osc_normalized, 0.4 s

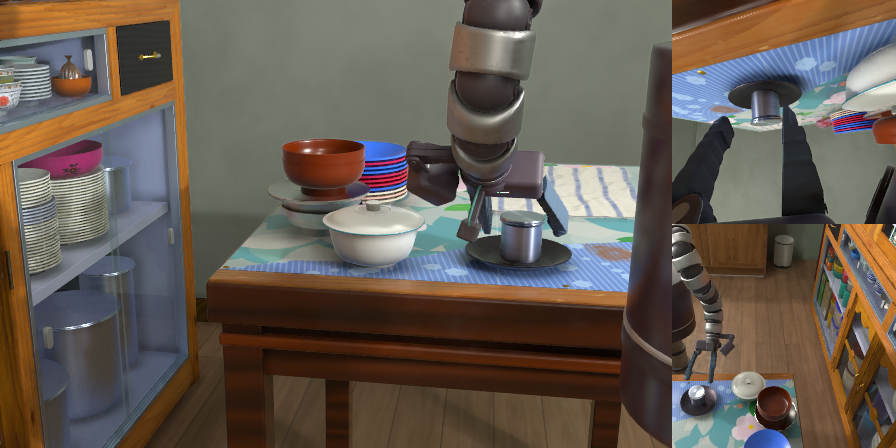R 376 355 78, 78 9 -62, -13 99 -1, 88. Camera -816 126 419, 89 36 -28, 37 -93 0

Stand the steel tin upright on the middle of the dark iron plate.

[-0.113, -0.005, 0.251, 0.000, 0.000, 0.000, -0.51]
